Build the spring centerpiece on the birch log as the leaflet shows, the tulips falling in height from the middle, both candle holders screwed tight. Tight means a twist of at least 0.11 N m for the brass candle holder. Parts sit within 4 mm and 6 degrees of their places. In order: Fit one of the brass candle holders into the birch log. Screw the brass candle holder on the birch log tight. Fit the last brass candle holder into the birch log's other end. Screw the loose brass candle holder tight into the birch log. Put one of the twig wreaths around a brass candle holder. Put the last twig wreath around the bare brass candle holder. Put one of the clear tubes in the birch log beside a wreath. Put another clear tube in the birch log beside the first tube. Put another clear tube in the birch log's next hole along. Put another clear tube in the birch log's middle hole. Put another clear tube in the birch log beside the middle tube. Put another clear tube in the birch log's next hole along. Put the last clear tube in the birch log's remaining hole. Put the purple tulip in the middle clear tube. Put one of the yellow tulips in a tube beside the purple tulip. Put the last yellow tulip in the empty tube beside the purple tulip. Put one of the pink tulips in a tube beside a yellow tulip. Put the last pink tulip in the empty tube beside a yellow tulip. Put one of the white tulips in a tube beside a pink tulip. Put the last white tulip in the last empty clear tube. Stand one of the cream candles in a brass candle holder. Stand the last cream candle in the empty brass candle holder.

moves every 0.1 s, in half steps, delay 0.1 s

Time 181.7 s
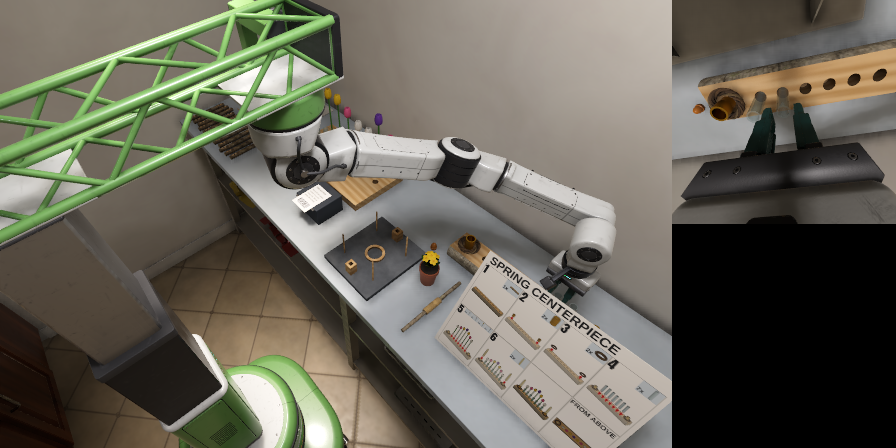C550 R622736380506600505438500579028e552657422

R457428553
R438440579e458478608
R424454595e442480618
R415470603e428488617
R412482606e417494610
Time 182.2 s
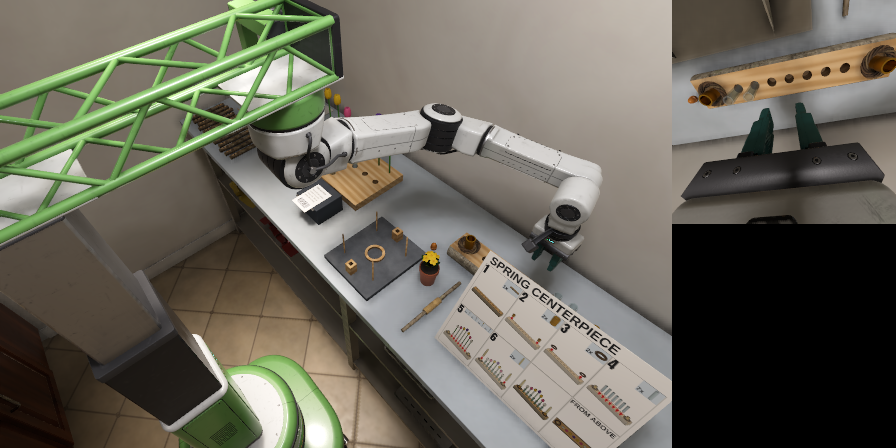C550 R610719396507600505438500579033e544650446

R412492608e407496602
R412498608e403500590
R412502608e395500583
R412504608502500501500e389498575
R412504608e386496565
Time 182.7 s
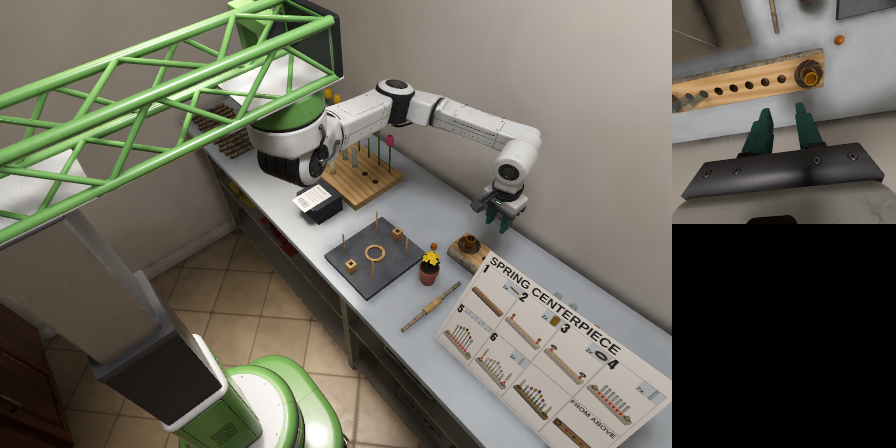C550 R587716424507600505438500579033e519649473

R412504608e383492556
R414504608e379492546
R414502608e378488538
R412502608e379488527
R412502608e380484519
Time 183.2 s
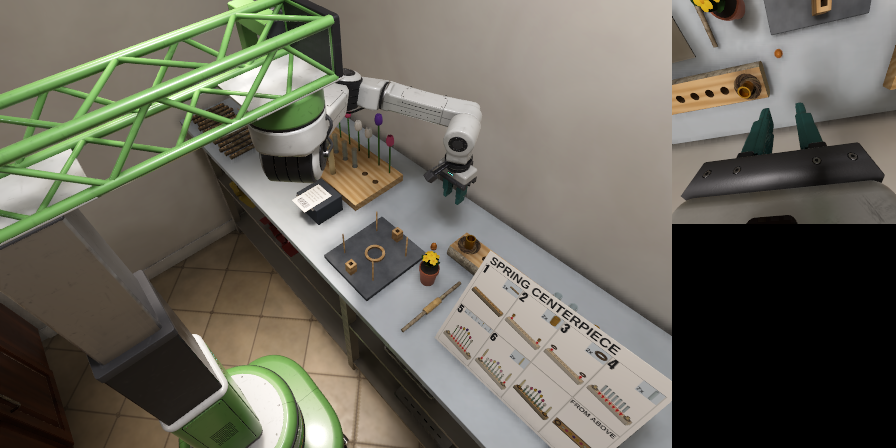C550 R566717450507600506438500579033e487647487

R414504606e387486509
R414502606e390486502
R414502606e396488495
R414502606e404488489
R414504608e414486486
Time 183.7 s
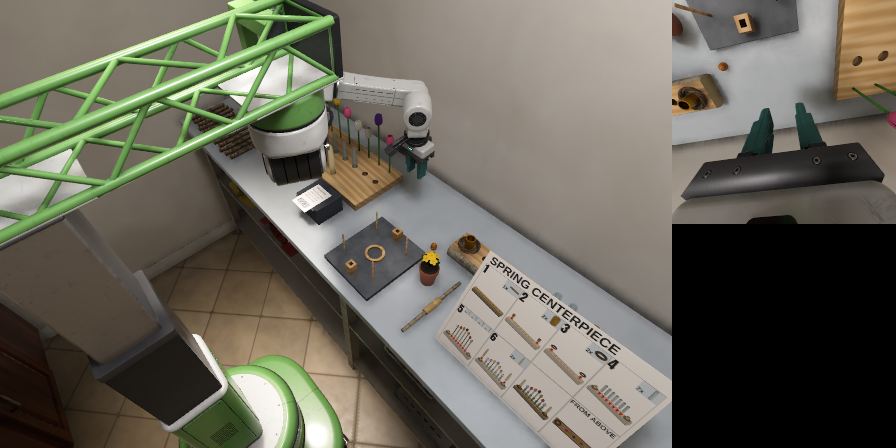C550 R540718481507600505438500579033e456643489

R414504606
R412506606
R414506606
R414512606e453502482
R415520605e470504488
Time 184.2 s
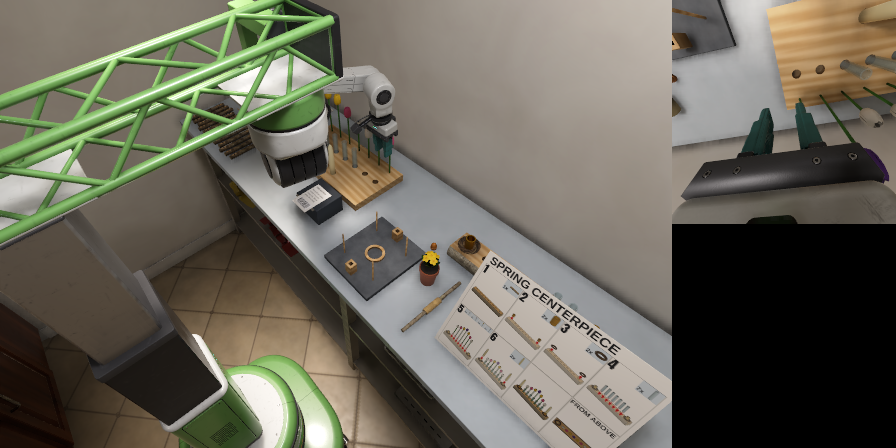C550 R517720510507600505438500579033e436642484

R419532600e480514489
R428544590e494526492
R446550567
R468550540
R486540516
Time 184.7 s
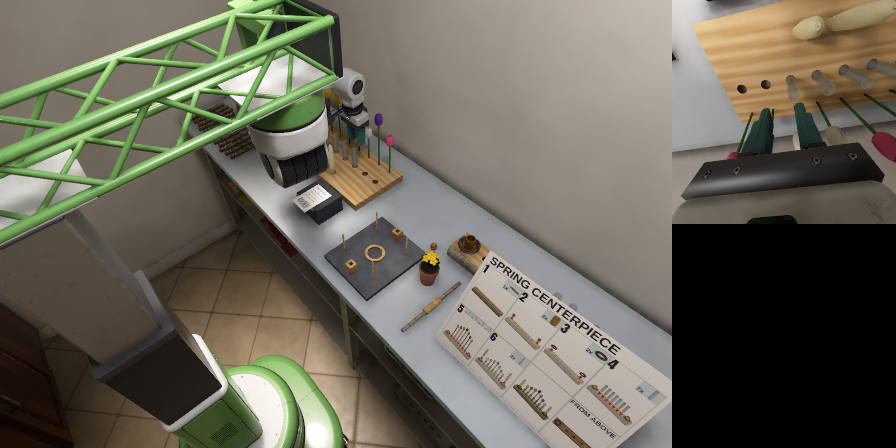C550 R499727533507600505438500578033e432647482

R496522505
R500508500
hold
hold
hold
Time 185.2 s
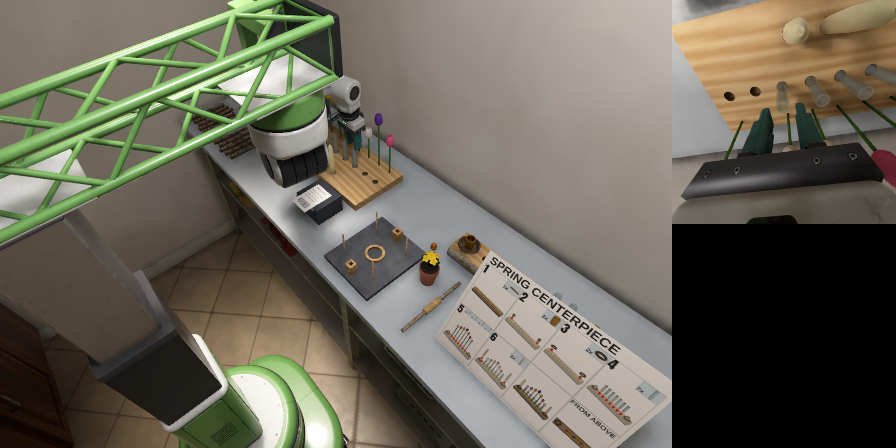C550 R496735537507600506438500579033e433651481

hold
R500500500
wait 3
R500508500
R501520498
R501534498
R500542500
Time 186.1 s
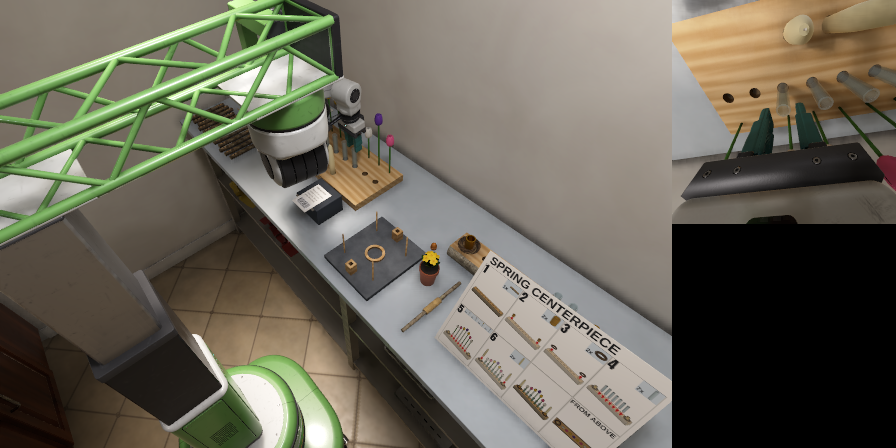C550 R496738537507600505438500579033e434652481

R500532500
R498518499
hold
R500502500
R500500500500500500482
